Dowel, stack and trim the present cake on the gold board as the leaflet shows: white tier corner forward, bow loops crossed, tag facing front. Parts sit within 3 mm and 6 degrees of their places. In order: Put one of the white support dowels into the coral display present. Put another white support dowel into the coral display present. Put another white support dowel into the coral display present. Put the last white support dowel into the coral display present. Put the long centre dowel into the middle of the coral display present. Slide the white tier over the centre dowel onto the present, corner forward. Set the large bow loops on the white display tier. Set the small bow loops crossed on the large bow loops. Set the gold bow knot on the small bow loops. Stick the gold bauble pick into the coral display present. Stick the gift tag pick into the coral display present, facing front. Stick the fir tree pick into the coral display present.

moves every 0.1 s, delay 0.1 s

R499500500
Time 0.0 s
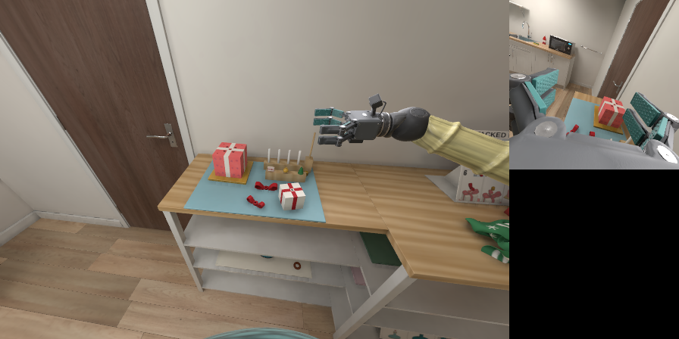C535 R541546367402507517517496598112e677568270

R498500502500501499500
R497499506500503499500
R494501513499506498500
R490504522498510496500
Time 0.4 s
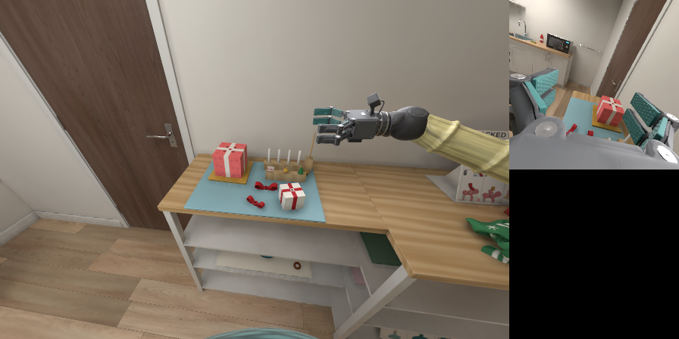C535 R540546370403509522521496598112e676566271

R487507530498513494500
R486510535497516493495
R485512537497518493500
R485512537497518494482
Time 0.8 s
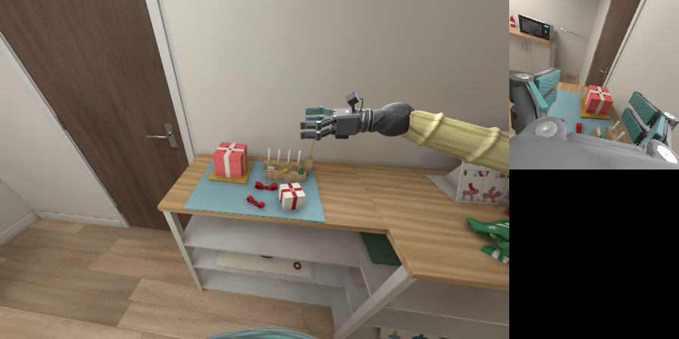C535 R535551385411519542542497591107e672552277

R486512534497517494500e476436512
R489510528497514495500e472434508
R491509524497512496500
R492509523497512496482
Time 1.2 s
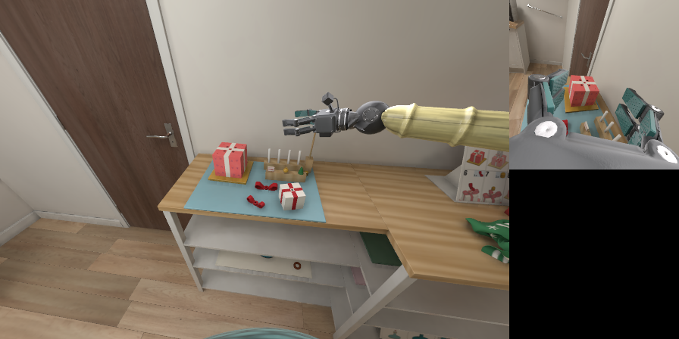C535 R530556398423527558559498580091e661525282

R491509522497512496500
R491509522497511497500
R493510522496512497481e443438508
R493513524496513496500e436441511
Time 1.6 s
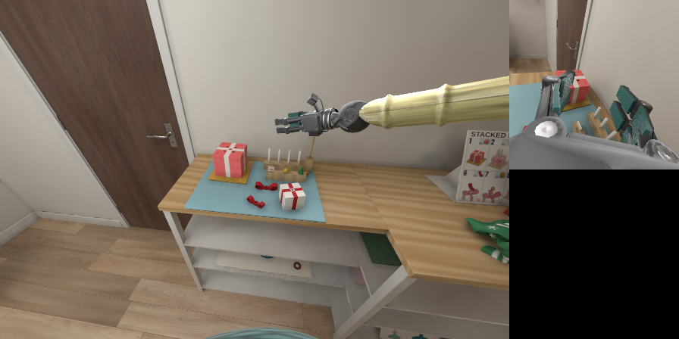C535 R527560408435533568572499570061e640497286

R491514525496513496500e431446514
R489515527495514496483e427453517
R489517529495516496500e422459519
R489521529494517496492e418467521
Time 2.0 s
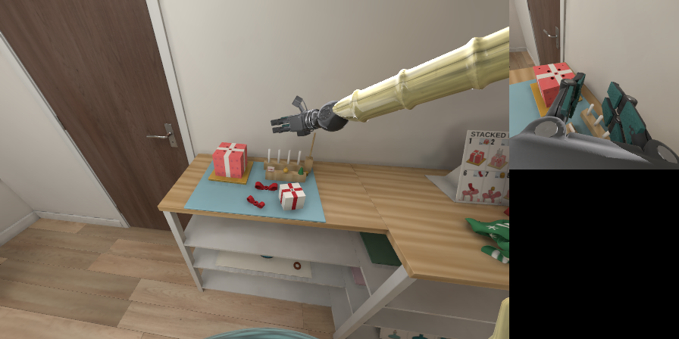C535 R523567420451541577584499554037e611478293

R490525530494518497500e416474523
R490526528494518497500e418482523
R492527523494516497500e427490521
R493526517494514498500e437496518
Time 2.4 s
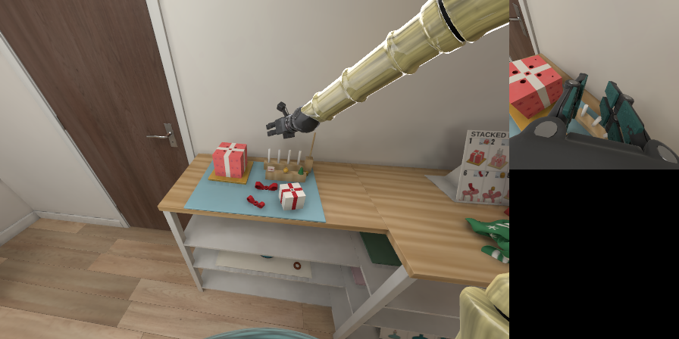C535 R519578432473550582595500532034e578471304

R496523510495512499500e447498513
R498519505496510499500e457499508
R499513502498506499500
R499507501499504499500
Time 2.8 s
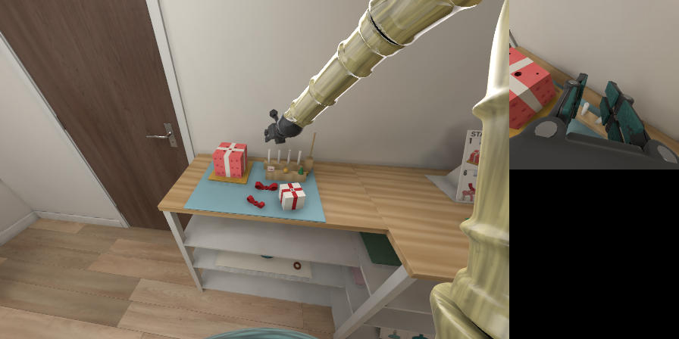C535 R518586435485555582598500518034e562471308

hold
hold
R500500500
hold
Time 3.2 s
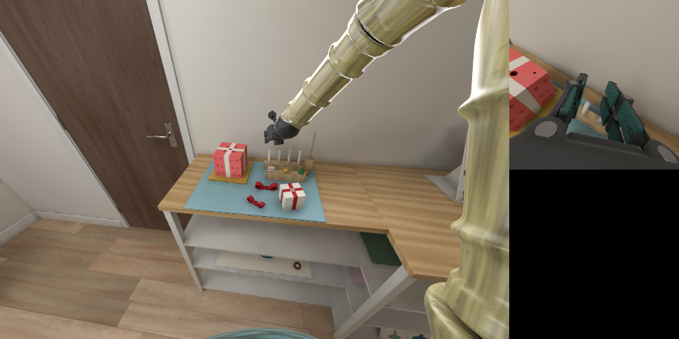C535 R518587435487556582599500516034e559470309

hold
hold
hold
hold
R500504501
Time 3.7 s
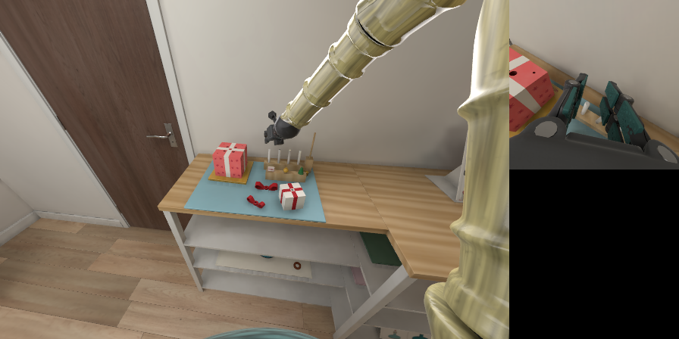C535 R518587435487556582599500516034e559470309

R499510502
R498519504
R498526506
R498525507
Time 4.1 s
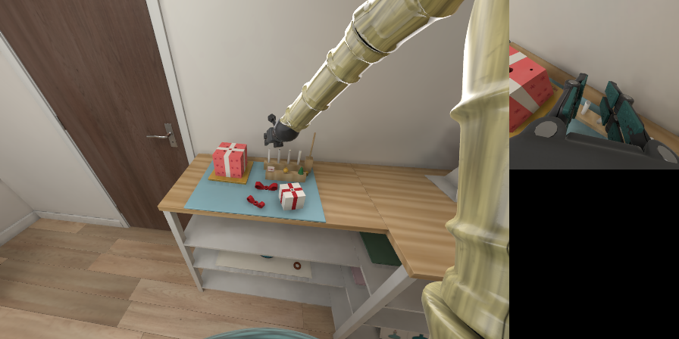C535 R517593437487556582599500516034e560475315

R498521506500499500500
R498514504
R499509502
hold
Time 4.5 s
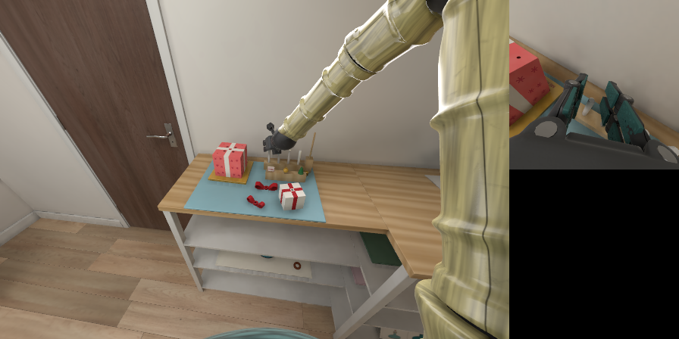C535 R517601439486556582599500517034e562480321

hold
hold
R500499500500500500476
R500500500
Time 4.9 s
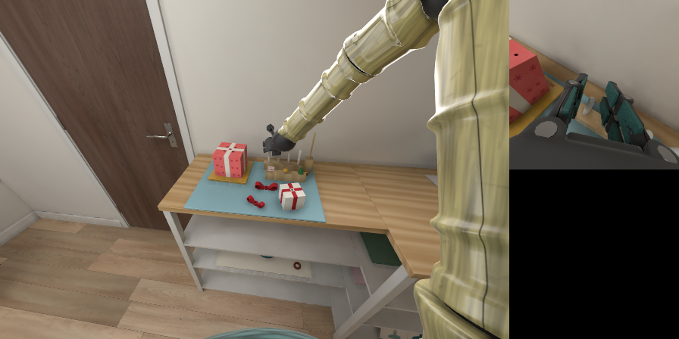C535 R517602439486556582599500517034e563480321

hold
hold
hold
hold
R500494500
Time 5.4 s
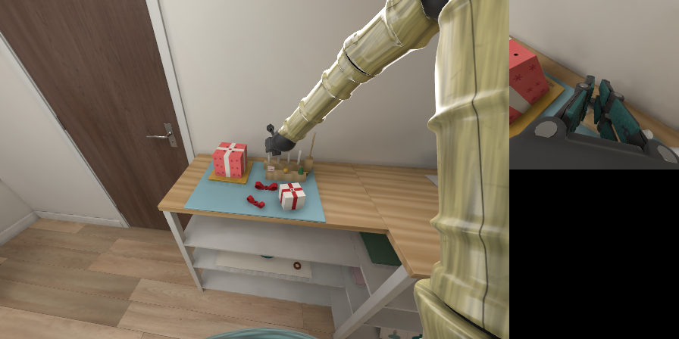C535 R517602439486556582599500517011e563480321

R500487500
R499476499
R499467499e490482478
R498460499500499500500e488480474
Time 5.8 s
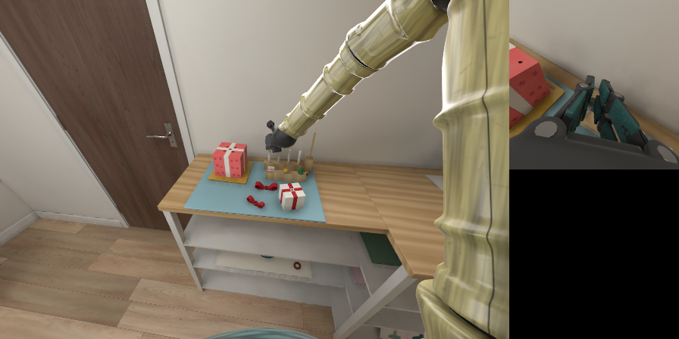C535 R517595439486556582599500517011e561475315

R494459498500498500500e487481473
R483462495500497500500e484483474
R472466492500496500500e481485477
R461470489500494500500e478487479
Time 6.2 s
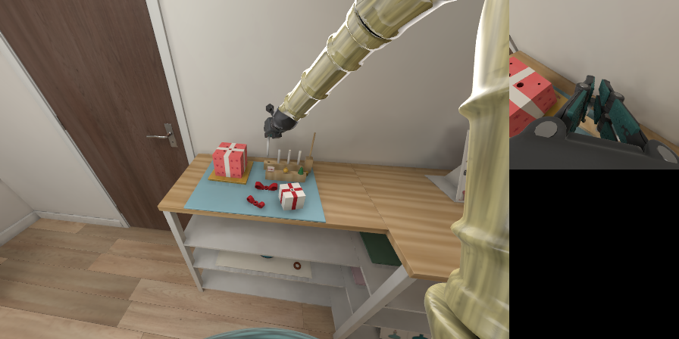C535 R511578438483556581598500521011e554467304

R455474487500494500500e476490481
R453479486500494500500e475492483
R452482486501494500500e476494486
R456488487501494500500e480497490
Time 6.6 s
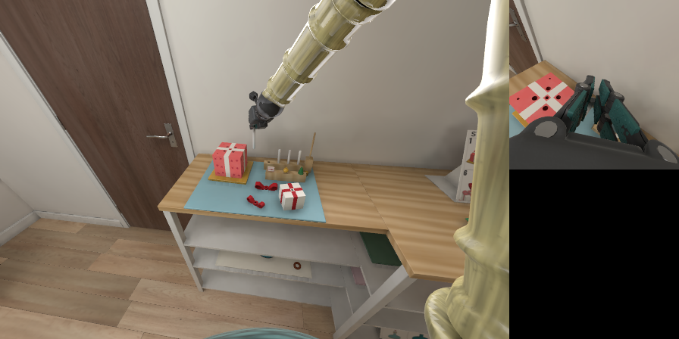C535 R492567432476556579596500530011e542463296

R460493488500495501500
R467497491500496501500
R475501493500496500500
R485504495
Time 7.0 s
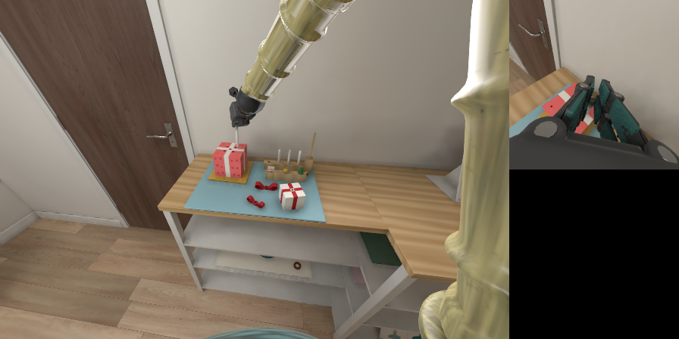C535 R476564427470555578593500536011e536463294

R493505498
R497503499500499501500
hold
hold
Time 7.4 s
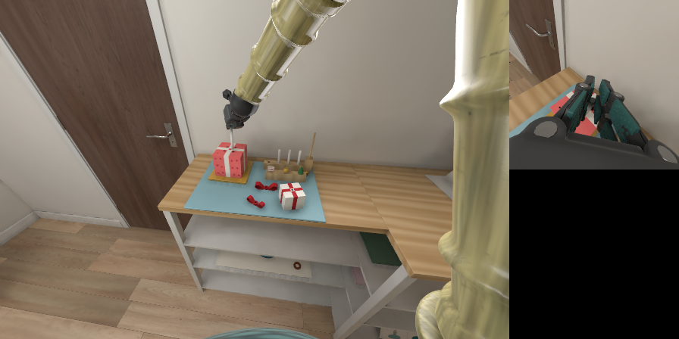C535 R473566426468555577593500538011e537464295

hold
hold
hold
hold
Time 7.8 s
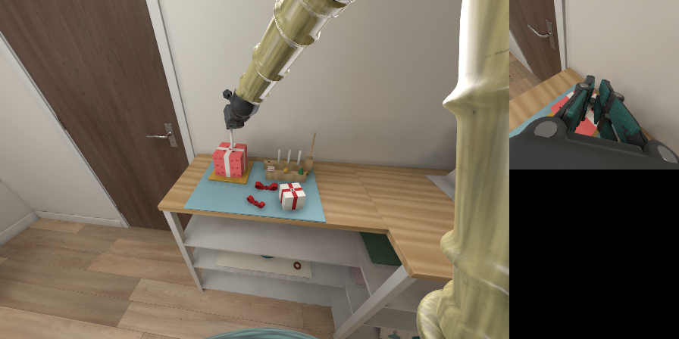C535 R473566426468555577593501538011e537464296

R500505500500500499500
R500510500500500498500
R500511501
R500508501
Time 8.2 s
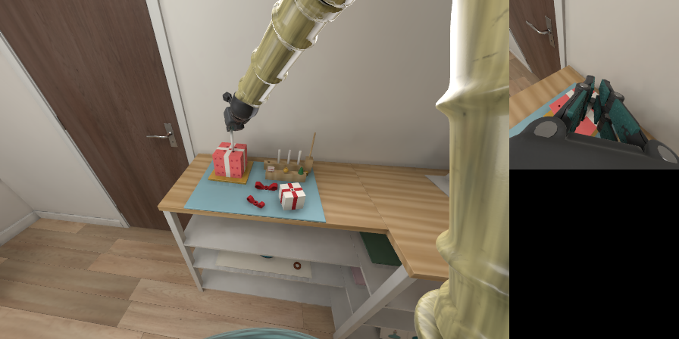C535 R473569427469556577593499538011e536465297

R501508500
R500510499
R500519499
R500527500
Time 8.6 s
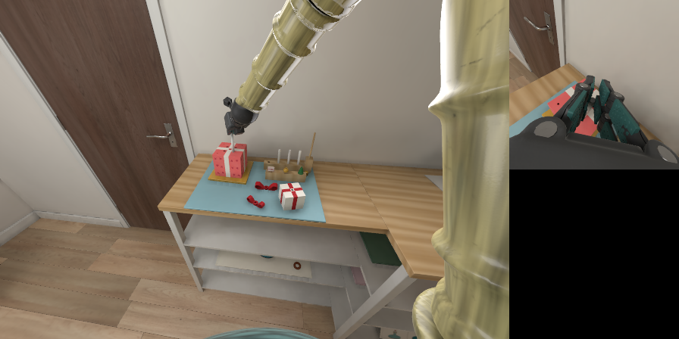C535 R473575427469556577593499538011e538467301

R500532501e505513523
R500533501
R499528499
R500522499
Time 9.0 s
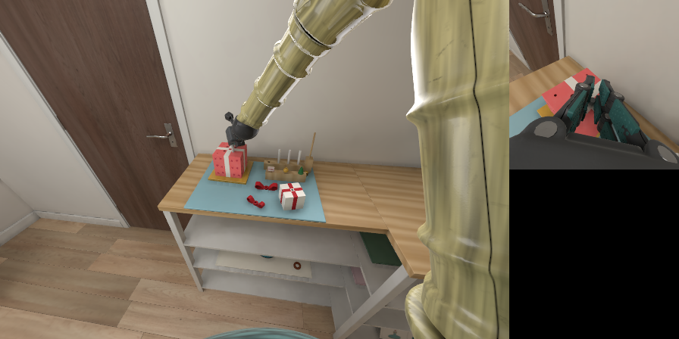C535 R473588427469556577593499538012e540472311

R500515499
R500508500
R500503500
hold
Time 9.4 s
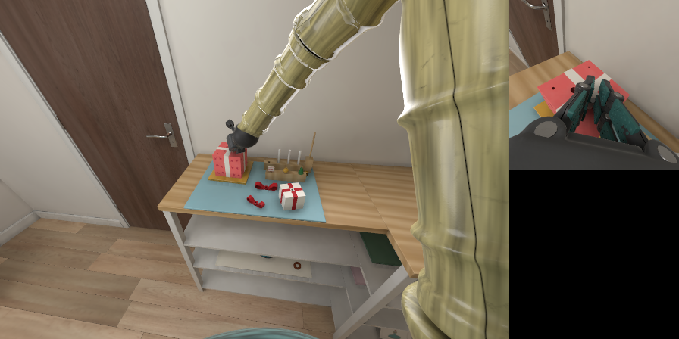C535 R473593427469556577593499538011e542475315

hold
R500500500499500500519
hold
R499500500500500500500
hold
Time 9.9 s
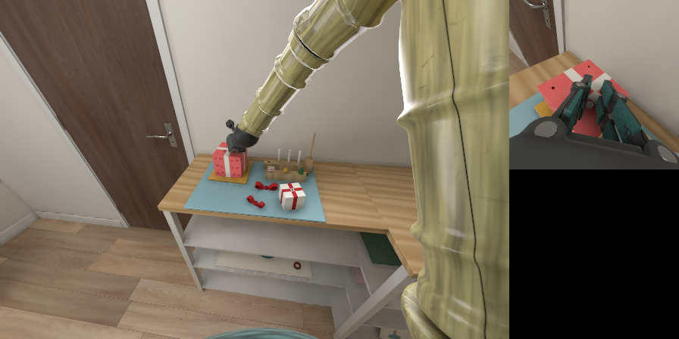C535 R473593427469557576593499538031e541475315

hold
hold
hold
hold
R503496500
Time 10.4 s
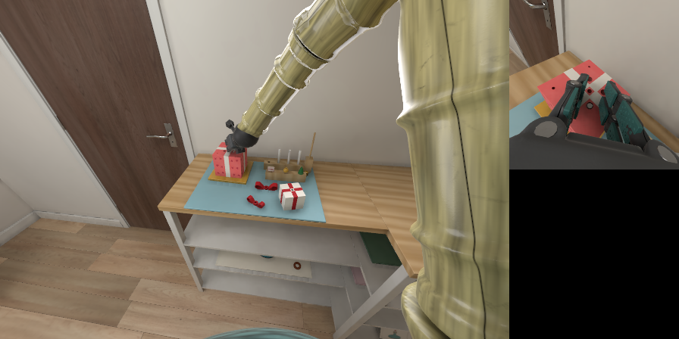C535 R473593427469556577593499538031e541475315

R508493500
R519492502
R531494504e527497498
R542495506
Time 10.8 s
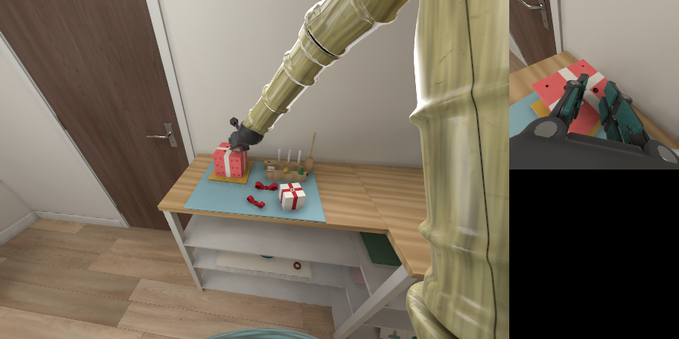C535 R481590428469556577593499538031e549473313

R548496507
R551497507500501500500
R551498508500501500503e546504498
R550499507e546506498
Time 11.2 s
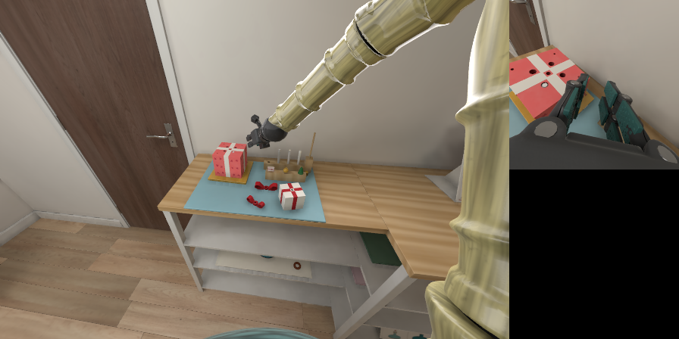C535 R503589431470556577593499537031e569475313

R550501507e546508497
R545503506e541510498
R540505506501501500500e536510498
R530506504e528510500
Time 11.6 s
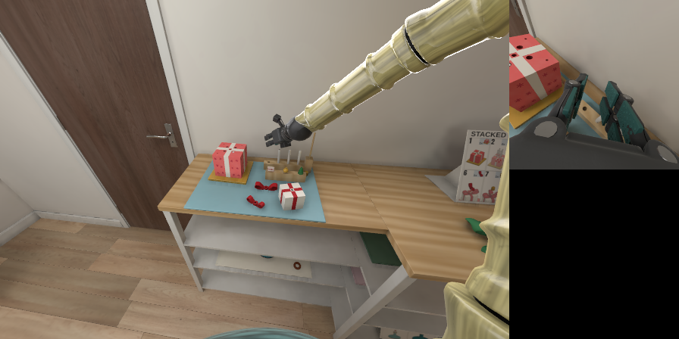C535 R523590434470556577593499537034e588479312

R522508503e521509501
R514508502e513507502
R506507501e506505503
Re502502502
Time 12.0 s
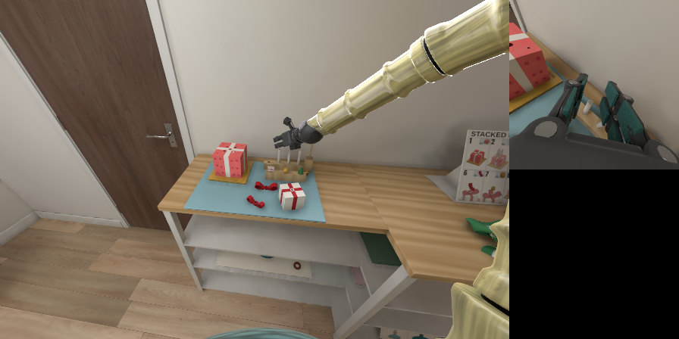C535 R530593434470556578593499537034e595482312

R500500500
hold
R500500500
hold
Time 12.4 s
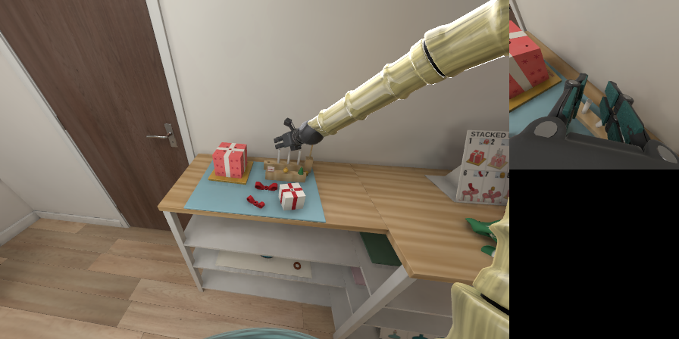C535 R530594435470556578593499536034e595482313

hold
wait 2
R499504501
R497509503499500501500
R497515505
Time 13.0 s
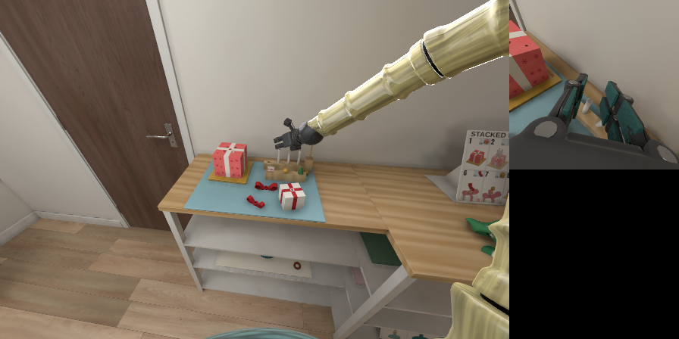C535 R530595435470556577593499536034e596484315

R497518506
R498515505
R498508503
R499504500
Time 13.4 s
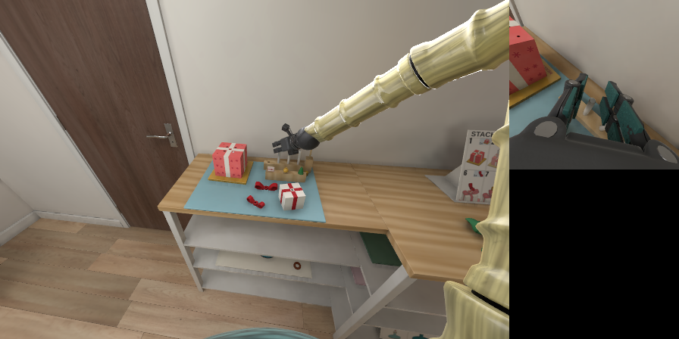C535 R529602437470556577593500536034e596488319

hold
hold
R500499500500500500476
hold
